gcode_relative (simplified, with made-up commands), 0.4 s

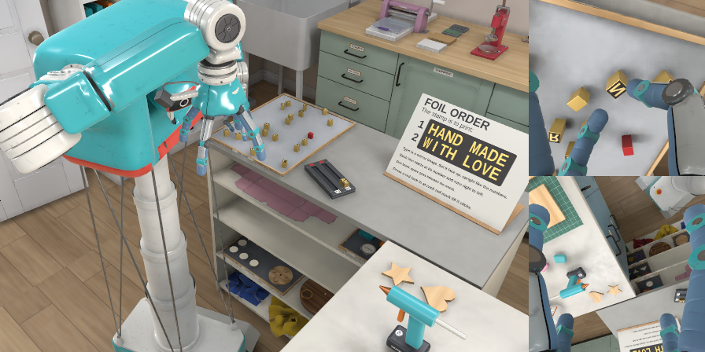R 380 -300 524, 0 0 -100, 0 100 0, 126, tips 0 -73 123, 72 0 123, 0 72 123, -72 0 123. L 66 452 55, 0 0 -100, -78 -63 0, 27, tips 0 20 123, 92 0 112, 0 -20 123, -94 0 110. Base. Camera 699 -923 990, -29 74 -61, 93 36 1

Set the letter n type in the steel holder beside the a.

T2 G91 G1 X-0.2 Y-2.4 Z-16.1 A-0.1 B-0.2 C-2.4 S27.0
